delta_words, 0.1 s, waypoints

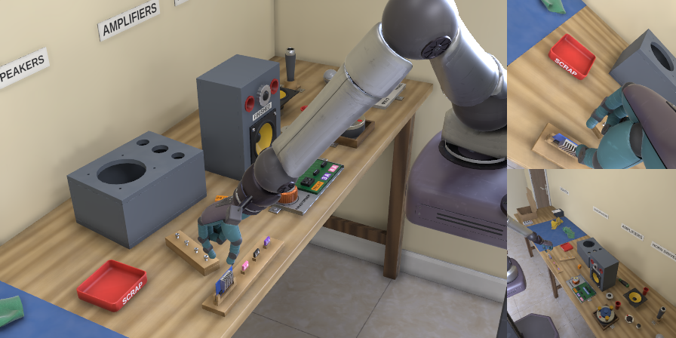R -88 777 991, 0 100 -1, -88 0 47, 13, tips 15 27 125, 15 67 125, 7 43 74, -10 40 66, -21 39 60. Base. Camera 1691, -2 51 86, 100 3 0

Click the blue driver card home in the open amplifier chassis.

R right 2 down 13 away 1 tipaway 0 close 1t500500500i501501500m500500499r500500499l500500500 B500500500
